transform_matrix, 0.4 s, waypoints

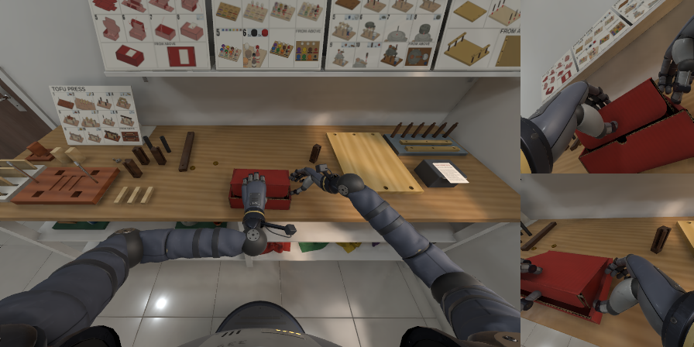R 560 -128 925, 2 67 -74, 100 -5 -2, 62, tips 19 10 125, 21 86 125, 4 88 125, -12 90 121, -27 89 109. L 522 1 964, 76 -1 -65, -65 -1 -76, 34, tips 15 -22 125, 21 -71 125, 4 -71 125, -13 -72 121, -28 -74 109. Base. Head 0 48. Camera 126 -1 1473, 67 0 -74, 0 -100 0
right matrix: 0.056 0.998 0.019 0.560 0.738 -0.055 0.673 -0.128 0.673 -0.024 -0.739 0.925; gripper: 0.062; thumb: 0.019 0.010 0.125; index: 0.021 0.086 0.125; middle: 0.004 0.088 0.125; ring: -0.012 0.090 0.121; little: -0.027 0.089 0.109
left matrix: -0.006 -0.648 0.762 0.522 -1.000 -0.009 -0.015 0.001 0.016 -0.762 -0.648 0.964; gripper: 0.034; thumb: 0.015 -0.022 0.125; index: 0.021 -0.071 0.125; middle: 0.004 -0.071 0.125; ring: -0.013 -0.072 0.121; little: -0.028 -0.074 0.109
base: 0.000 0.000 0.000
head: 0.002 0.836

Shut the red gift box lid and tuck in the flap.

right matrix: 0.060 0.998 0.015 0.559 0.744 -0.054 0.666 -0.125 0.666 -0.029 -0.745 0.916; gripper: 0.067; thumb: 0.016 0.006 0.125; index: 0.021 0.088 0.125; little: -0.028 0.091 0.108
left matrix: -0.006 -0.611 0.791 0.522 -1.000 -0.009 -0.015 0.001 0.016 -0.791 -0.611 0.952; gripper: 0.033; thumb: 0.016 -0.022 0.124; index: 0.021 -0.070 0.125
head: 0.004 0.836
